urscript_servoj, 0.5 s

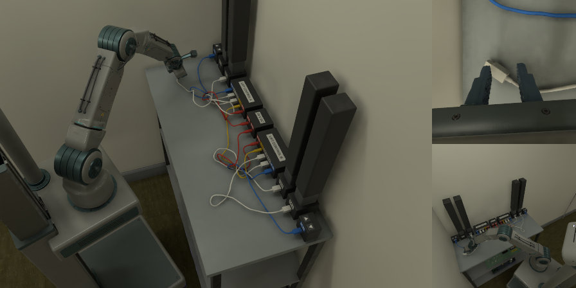R joints -33 49 -4 88 46 14 2, 651 371 38, 40 38 -84, -13 -88 -46, 32. Torso joints 544. Base. Camera -1 -788 1168, 37 50 -78, 81 -59 0
servoj([-0.5701, 0.8594, -0.0771, 1.5321, 0.7985, 0.2527, 0.0381])
rq_move(180)
set_torso([0.544])
set_base([0.000, 0.000, 0.0000])

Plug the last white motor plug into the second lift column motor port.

servoj([-0.5616, 0.8717, -0.0366, 1.4496, 0.4742, 0.3322, -0.3785])
rq_move(161)
set_base([0.000, 0.000, 0.0004])
